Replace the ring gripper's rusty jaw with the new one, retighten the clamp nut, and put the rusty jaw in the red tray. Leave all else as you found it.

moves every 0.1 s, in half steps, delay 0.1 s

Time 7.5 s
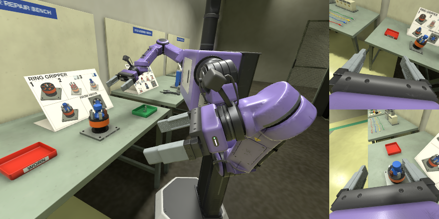C522 R440549436451538421415499552094e495498552 L497544318411541518518496598094e561588356

L495470496513502520500
L495464496516502526500
L496456494519504529500e432508498
L499450493521504535500e420506499
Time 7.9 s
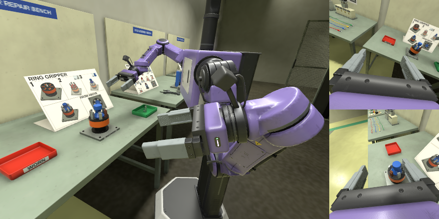C522 R440549436451538422415499552094e495498552 L497539317406527522520490597094e552590356

L502444492524506538500e412502498
L504442491526510543500e409496500
L510438489528512547500e402490500
L516434490528516551500e394482498
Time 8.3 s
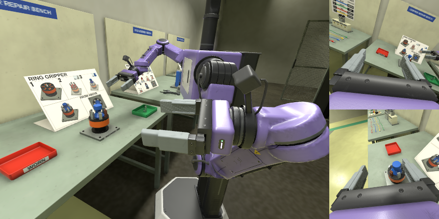C522 R440549436451538422415499552094e496498552 L497531315404506527526483595094e541590356

L522432491529518554500e387474499
L528430489528522558500e383464499
L535432488528524562500e381454498
L544436488526528566500e380442500
